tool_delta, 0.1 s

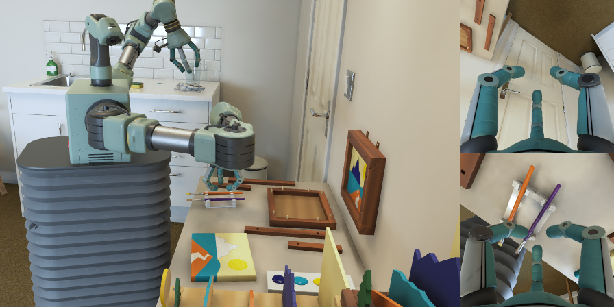R -8 527 1253, -2 99 10, 13 11 -99, 32, tips 0 -24 132, 21 12 133, -21 12 133. L -149 201 1645, 37 91 17, -84 24 49, 47, tips 0 32 147, 27 -16 146, -27 -16 146. Base. Camera 593, 1 31 95, 100 -4 0

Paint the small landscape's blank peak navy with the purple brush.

R502500524500501500501t500500500i500500501m500500500 L500500500500500500499t500500500i500500500m500500500 B500500500
